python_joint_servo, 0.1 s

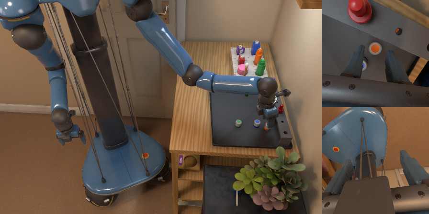R joints 8 -42 128 0 -94 12, 148 -225 727, -14 2 -99, -35 -94 3, 94. L joints 37 38 70 -9 -96 -144, 547 609 880, 7 25 -97, 97 -26 0, 42. Torso joints 637. Base. Camera 1098 -107 1821, -65 25 -72, 40 91 -5
right.servo_j([0.140, -0.733, 2.234, 0.001, -1.641, 0.217])
right.gripper.move(0.094)
left.servo_j([0.641, 0.655, 1.220, -0.162, -1.667, -2.509])
left.gripper.move(0.042)
torso.move(0.637)
base.move(0.000, 0.000, 0.000)

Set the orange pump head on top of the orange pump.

right.servo_j([0.139, -0.733, 2.234, 0.001, -1.641, 0.218])
left.servo_j([0.646, 0.658, 1.177, -0.161, -1.626, -2.507])
